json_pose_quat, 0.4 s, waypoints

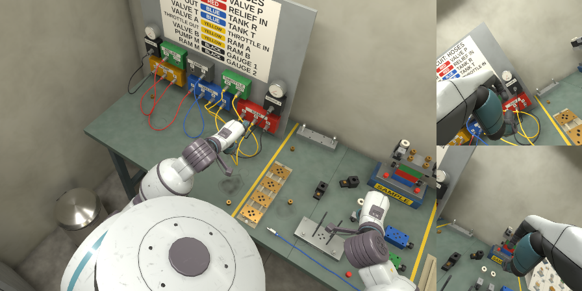R 658 -244 1078, 51 0 -86, 86 0 51, 15, tips 21 33 153, 23 83 155, 8 54 93. L 655 235 1074, 50 -1 -87, -87 0 -50, 15, tips 24 -33 133, 25 -84 135, 8 -54 93. Base. Camera -26 -112 2067, 50 32 -80, 56 -83 2
{"right": {"position": [0.658, -0.244, 1.078], "rotation": [0.184, 0.683, 0.682, 0.187], "gripper": 0.015, "thumb": [0.021, 0.033, 0.153], "index": [0.023, 0.083, 0.155], "middle": [0.008, 0.054, 0.093]}, "left": {"position": [0.655, 0.235, 1.074], "rotation": [0.182, -0.682, 0.684, -0.185], "gripper": 0.015, "thumb": [0.024, -0.033, 0.133], "index": [0.025, -0.084, 0.135], "middle": [0.008, -0.054, 0.093]}, "base": [0.000, 0.000, 0.000]}

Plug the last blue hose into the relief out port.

{"right": {"position": [0.658, -0.244, 1.077], "index": [0.023, 0.083, 0.154]}, "left": {"position": [0.655, 0.236, 1.074], "rotation": [0.180, -0.682, 0.685, -0.183], "gripper": 0.014, "index": [0.026, -0.083, 0.135], "middle": [0.008, -0.054, 0.092]}, "base": [-0.004, -0.057, 0.000]}
